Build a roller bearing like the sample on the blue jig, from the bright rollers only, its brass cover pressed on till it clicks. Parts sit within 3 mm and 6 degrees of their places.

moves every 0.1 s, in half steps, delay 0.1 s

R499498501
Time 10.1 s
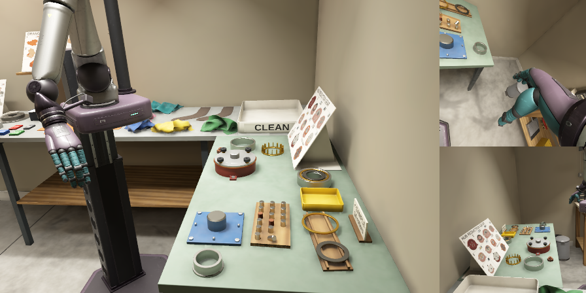C521 R405585448500600500562500422096t515488623i521606624m504606625r487607622l472604602e398459512

B504501500
B515503500
B530505500
B543507500
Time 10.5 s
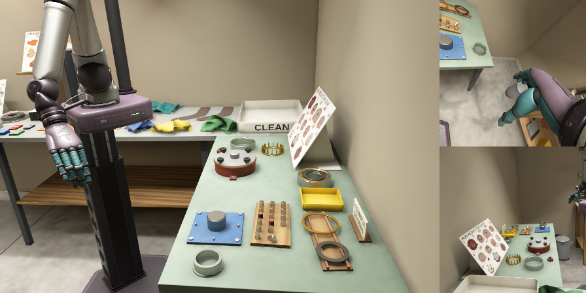C521 R407584446500600500562500422096t515488623i521606624m504606625r487607622l472604602e400458510

B552509500
B557511500
B556510500
B550509501
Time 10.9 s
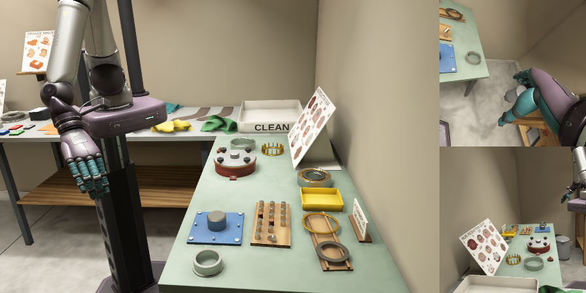C521 R425585430500600500562500422096t515488623i521606624m504606625r487607622l472604602e416458496

B540507501
B527505500
B513502500
hold
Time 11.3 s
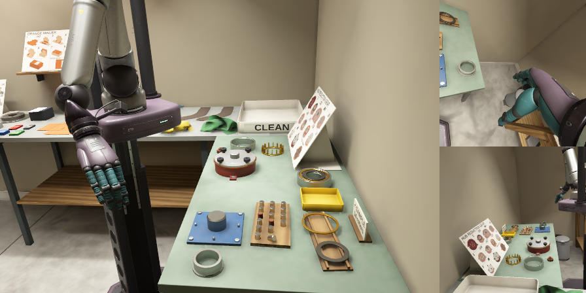C521 R437585420500600500563501422096t515488623i521606624m504606625r487607622l472604602e429458485

hold
hold
hold
hold
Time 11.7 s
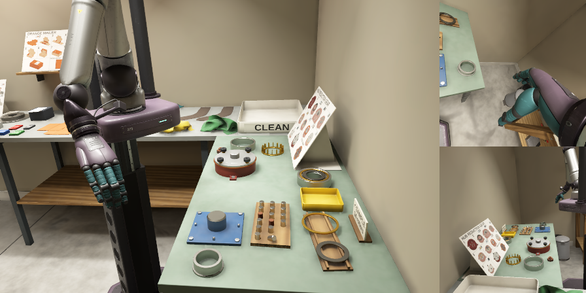C521 R436585420500600500563500422096t515488623i521606624m504606625r487607622l472604602e430458484

hold
hold
hold
R520508503
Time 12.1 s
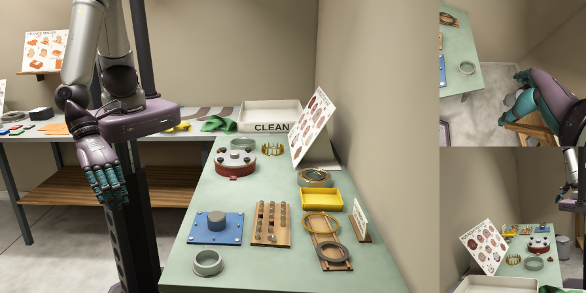C521 R437585420500600500563500422096t515488623i521606624m504606625r487607622l472604602e430458484

R544520505
R573546506
R592568508
R602584510
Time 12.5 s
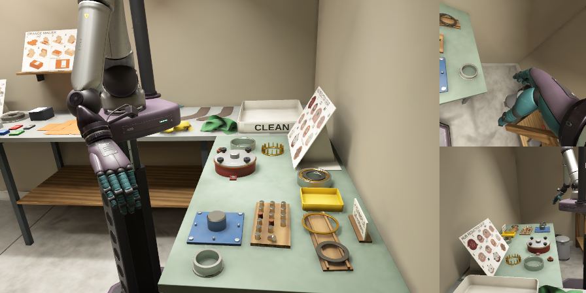C521 R445590421500600500563500422096t515488623i521606624m504606625r487607622l472604602e432460482

R603590511
R602594510
R599596510
R598598508e619590470
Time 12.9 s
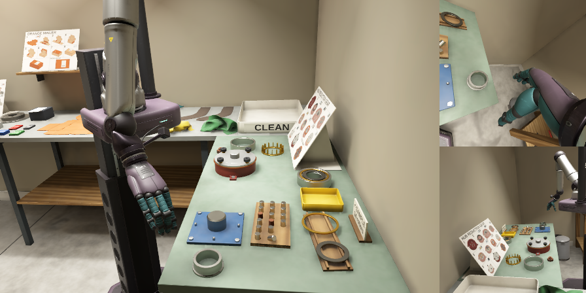C521 R463606422500600501563501422096t515488623i521606624m504606625r487607622l472604602e446470472

R596598509
R593600509
R586596508
R568582506
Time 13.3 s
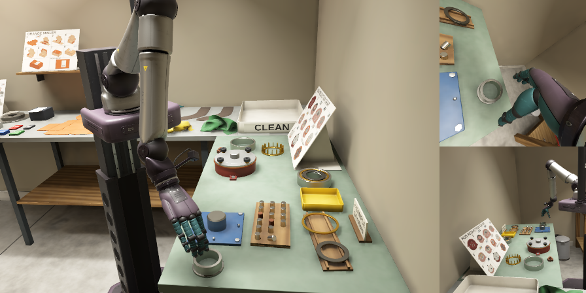C521 R480623424500600501563501422096t515488623i521606624m504606625r487607622l472604602e466485468

R549564505
R527542502
R513524502
R503510500
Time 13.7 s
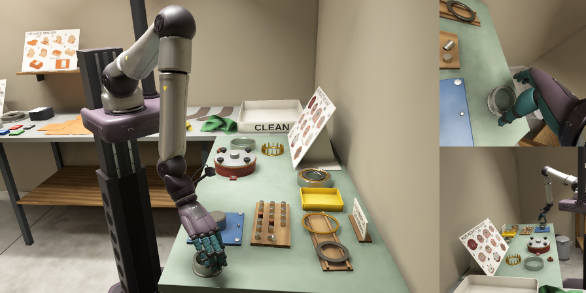C521 R489634424500600500563500422096t515488623i521606624m504606625r487607622l472604602e476498468

R500502500499500499500
hold
hold
hold
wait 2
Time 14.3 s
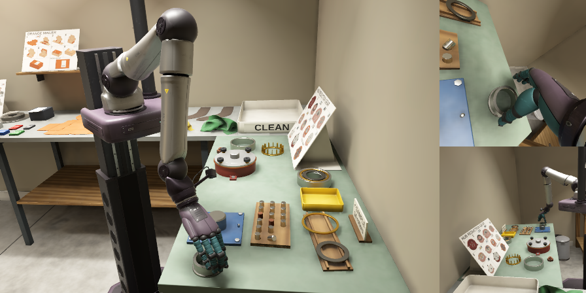C521 R489635424500600500563500422096t515488623i521606624m504606625r487607622l472604602e477499468

R496498501
hold
R496498501
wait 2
R496510504t500505501i500495501m500495500r500495500l500497502
R494522508
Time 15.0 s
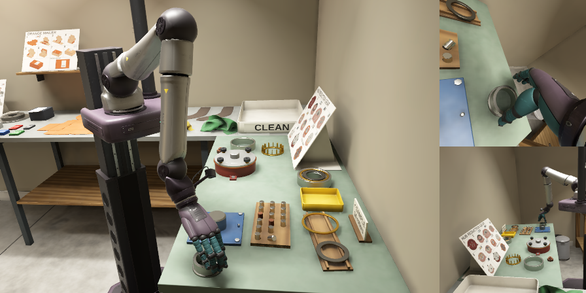C521 R489635424500600500563500422096t515488623i521606624m504606625r487607622l472604602e477499468

R493532510t500505501i500493501m500495500r500495500l500497502
R493530510t500506500i500495500m500495500r500495500l500496502
R494520506t500506500i500495500m500495500r500495500
Rt500505500i500496500m500495500r500495500l500497501
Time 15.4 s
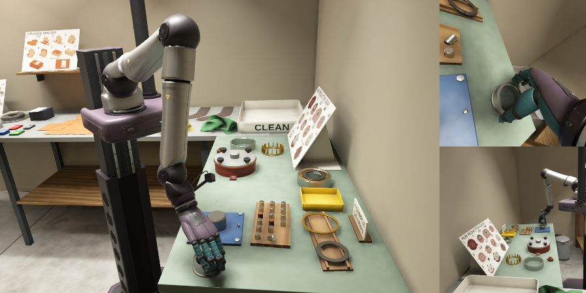C521 R488640426500600500563500422086t515496624i521596626m504599625r488599622l472599605e479504467

Rt500505500i500495500m500495500r500495500
Rt500506500i500495500m500495500r500495500l501500500
Rt500506500i500496500m500495500r500495500l501491503
Rt500502500i500496500m500495500r500495500l500485504
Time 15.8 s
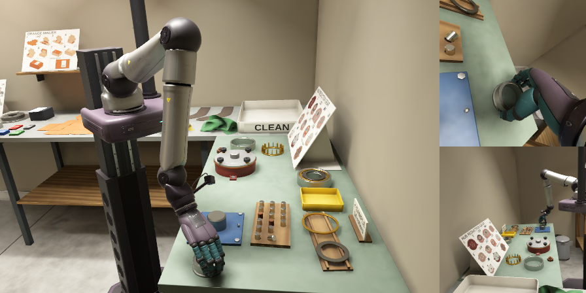C521 R488641426500600500563500422075t515502624i521591625m504593625r488593622l472597606e479505467

Rt499500500i500501500m500495500r500495500
Rt500501500i501500500m499500500r500495500l500495501
Rt500510500i500496500m500499500l500503500
Rt501518500i500491500m500497500
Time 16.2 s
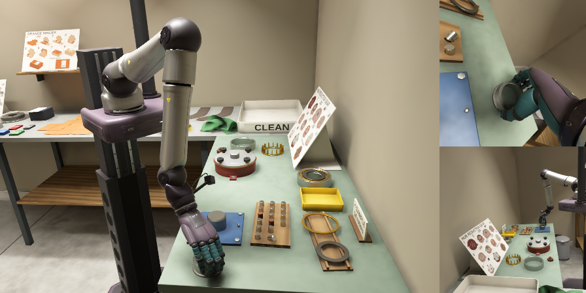C521 R488641426500600500563500422073t515502624i521591625m504590625r488587622l472583610e479505467

Rt501523499i499489500m501494499
R499494501
R499482504500498500500t500522499i499488500m500493500r500498500l500499500
R500466514500496500500
R502444540500486500500i500487500m500492499e494448528
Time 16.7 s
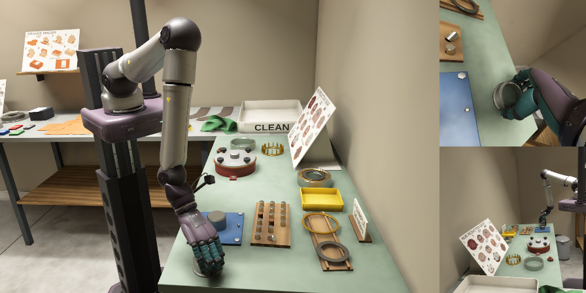C521 R488640426500600500563500422069t515506624i521590625m504590625r488585622l472587609e479504467

R508430568500476500500r500497500
R510430593500466500500
R512438606500462500500
R513452613500458500500
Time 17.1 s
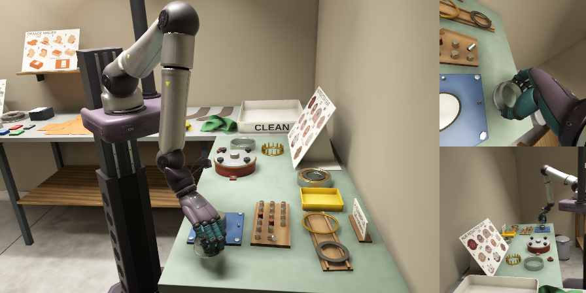C521 R489630436500600500572500430069t515506625i522590625m504590625r488584622l472586609e478494473

R513462613501458499500
R513474610501460499500
R510486602501462499500
R508500579500470500500
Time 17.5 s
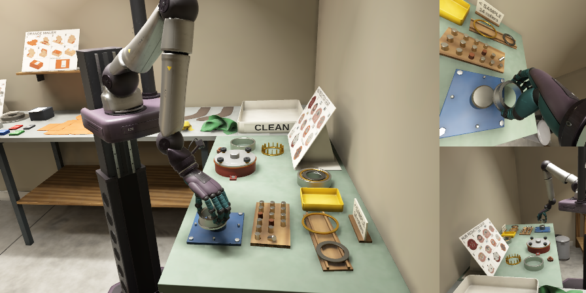C521 R492623455500600500587500450069t515505625i522590625m504590625r487584622l472586609e478486481

R504512555500480500500
R501516530500490500500
R498512513
hold
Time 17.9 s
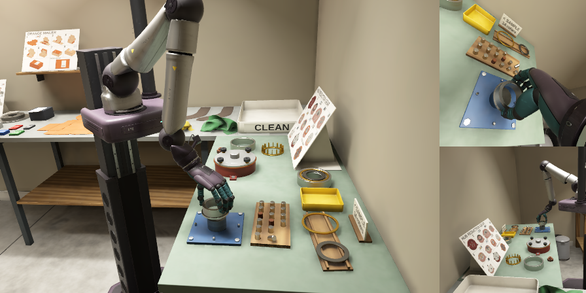C521 R493625467500600499593500463069t515505625i522590625m504590625r487583622l472586609e481488484

R499500501
hold
hold
hold
R497506500
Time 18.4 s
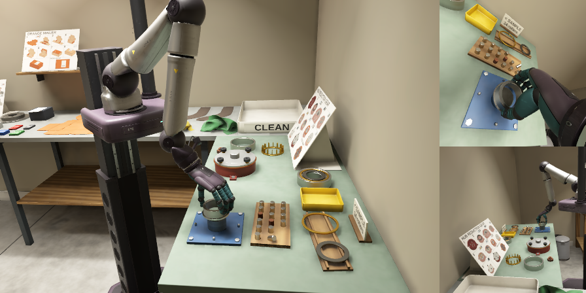C521 R493626467500600499593500463069t515505625i522590625m504590625r487583622l472586609e482489484

R499514499
R499524499e517532495
R500532500e521538493
R499538501e523546492
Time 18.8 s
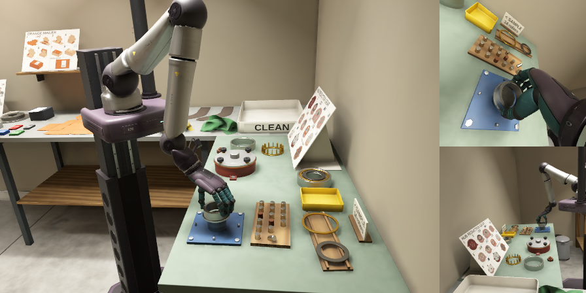C521 R493629467500600500593500463069t515505625i522590625m504590625r487583622l472586609e484492483

R499542501e521550490
R497536500
R497526500
R497512500
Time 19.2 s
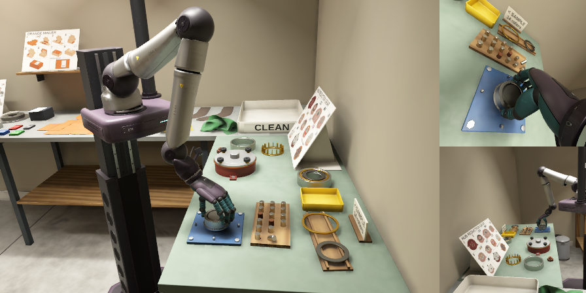C521 R494636467500600500593500463069t515505625i522590625m504590625r487583622l472586609e488500481

hold
R497498500
hold
hold
R497498500t501511500i499494500m500496500r500499500
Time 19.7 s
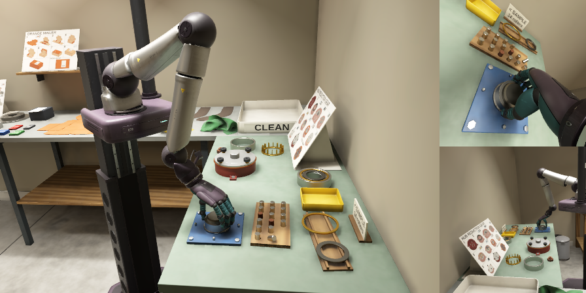C521 R494638467500600499593500463069t515505625i522590625m504590625r487583622l472586609e488502481

Rt500501500i500499500m500499500r500499500
Rt500498500i500502500m500502500r500502500l500502500
Rt500496500i500504500m500504500r500505500l500505499
Rt500490500i500510500m500511500r500517500l500513496
Rt500489500i500510500r500516500l500512495
